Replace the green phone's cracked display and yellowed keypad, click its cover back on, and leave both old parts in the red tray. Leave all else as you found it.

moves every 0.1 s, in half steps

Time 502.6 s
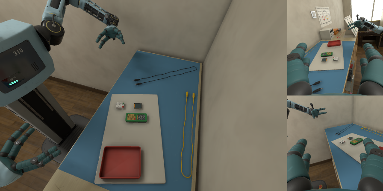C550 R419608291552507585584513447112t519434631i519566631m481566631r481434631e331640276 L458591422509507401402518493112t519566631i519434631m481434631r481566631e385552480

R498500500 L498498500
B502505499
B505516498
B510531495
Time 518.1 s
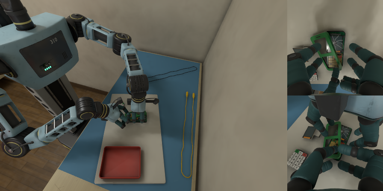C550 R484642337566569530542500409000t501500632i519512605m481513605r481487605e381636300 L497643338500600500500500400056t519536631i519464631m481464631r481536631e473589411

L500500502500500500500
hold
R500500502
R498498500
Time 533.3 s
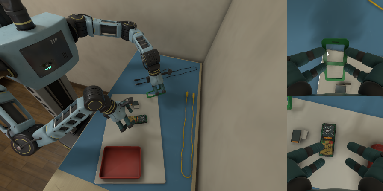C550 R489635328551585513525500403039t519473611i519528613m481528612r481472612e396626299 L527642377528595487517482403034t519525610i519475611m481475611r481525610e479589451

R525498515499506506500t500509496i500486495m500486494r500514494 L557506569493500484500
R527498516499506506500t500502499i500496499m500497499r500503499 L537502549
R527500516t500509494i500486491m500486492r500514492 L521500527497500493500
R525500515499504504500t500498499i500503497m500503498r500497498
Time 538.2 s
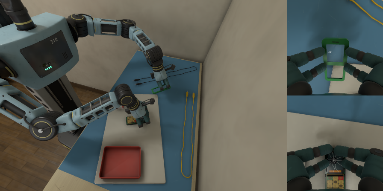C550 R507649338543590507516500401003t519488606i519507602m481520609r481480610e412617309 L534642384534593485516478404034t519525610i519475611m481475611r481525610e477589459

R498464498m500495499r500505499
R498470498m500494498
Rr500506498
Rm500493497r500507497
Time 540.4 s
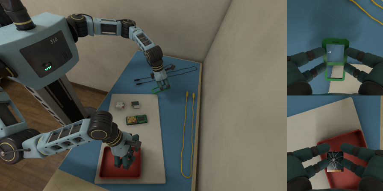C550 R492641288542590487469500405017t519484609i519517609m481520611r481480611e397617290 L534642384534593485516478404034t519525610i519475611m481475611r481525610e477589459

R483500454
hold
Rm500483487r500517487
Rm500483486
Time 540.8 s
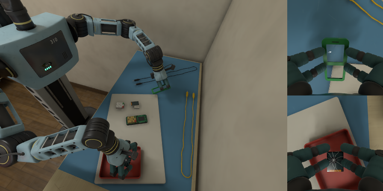C550 R490641282541590485464500407017t519484609i519517609m481520611r481480611e395617288 L534642384534593485516478404034t519525610i519475611m481475611r481525610e477589459

Rm500482486r500518486
Rm500482485
R498500500r500519485
R500510500500502500500m500481484
R502524500500504500500r500519484
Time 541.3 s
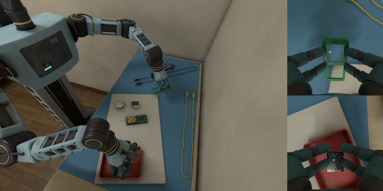C550 R490642282541590484464500407017t519484609i519517609m481520611r481480611e395617288 L534642384534593485516478404034t519525610i519475611m481475611r481525610e477589459

R502534500500506500500m500480483
R502540500r500520483
R500540498m500480482
R498538500t500493500i500506500m500485484r500516484
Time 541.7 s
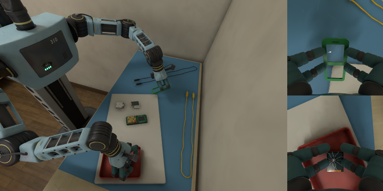C550 R491648281540590483461500408017t519484609i519517609m481520611r481480611e395618289 L534642384534593485516478404034t519525610i519475611m481475611r481525610e477589459

R498526500t500489503i500511503m500488489r500512489
Rt500490503m500490490r500511490 Lm500527477r500474481
Rm500490492r500509491
Rm500492493r500508493
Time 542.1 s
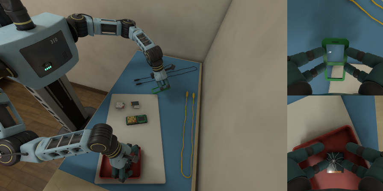C550 R491651281540590483461500408038t519473612i519527612m481520608r481480608e394619289 L534642384534593485516478404034t519525610i519475611m481475611r481525610e477589459

Ri500501500m500493494r500507494
Rm500494496r500506496
Rm500495497r500505497
Rm500496499r500504499
Rm500498500r500502500
Rm500499501r500501501
Rm500500501r500500501
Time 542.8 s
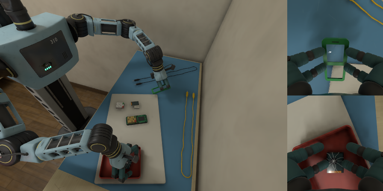C550 R491651281540590483461500408039t519473612i519527612m481520608r481480608e394619289 L534642384534593485516478404034t519525610i519475611m481475611r481525610e477589459

Rm500502502r500498502
Rm500503502r500497502
Rm500506503r500494503
Rm500506502r500494502
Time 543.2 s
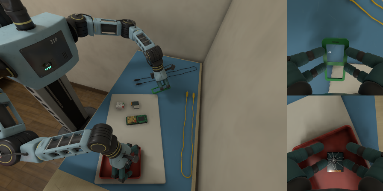C550 R491651281540590483461500408039t519473612i519527612m481524611r481476611e394619289 L534642384534593485516478404034t519525610i519475611m481475611r481525610e477589459

hold
hold
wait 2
R500480502t500501499i500498499m500498499r500502499
R498464508500498500500t500504499i500494498m500494498r500506498
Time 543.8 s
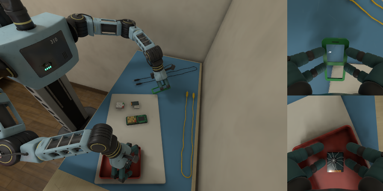C550 R491650281540590483461500408038t519473612i519527612m481527611r481473611e394619289 L534642384534593485516478404034t519525610i519475611m481475611r481525610e477589459

R501452533500490500500t500501499i500498499m500497499r500502499
R502454560500480500500t500499500i500501500m500501500r500499500
R505464593500470502500t500498500e521502519
R506476618500462502500
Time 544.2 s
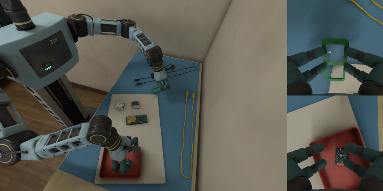C550 R492644288541590486469500405036t519474611i519526611m481525610r481475611e396618290 L534642384534593485516478404034t519525610i519475611m481475611r481525610e477589459

R507486632502460502500
R508494639502460502500
R507498642502460502500
R507502642502458502500e536506544
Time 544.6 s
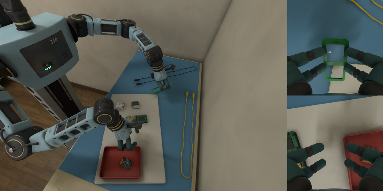C550 R493642309542591495489499401037t519473611i519526611m481526611r481474611e400619294 L534642384534593485516478404034t519525610i519475611m481475611r481525610e477589459

R508504639502458502500e535506546
R508506628502462502500e535504548
R506504608500468502500e530502541
R503504582500476502500
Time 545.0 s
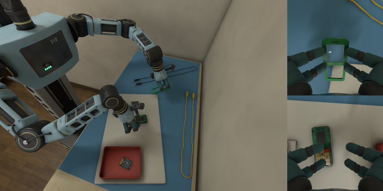C550 R495643329541591503509499400037t519473611i519526611m481526611r481474611e405620301 L534642384534593485516478404034t519525610i519475611m481475611r481525610e477589459

R500502551
R499500526
hold
hold
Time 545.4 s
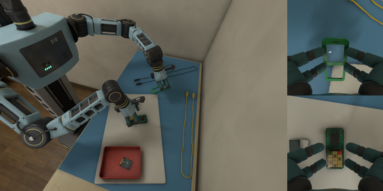C550 R495644336540591505515499401037t519473611i519526611m481526611r481474611e407620304 L534642384534593485516478404034t519525610i519475611m481475611r481525610e477589459

hold
hold
R496510499t500502499i500498499m500497499r500502499
R496520499502500498500t500506497i500491496m500491496r500509496
R496528499t500503499i500496498m500496498r500504498
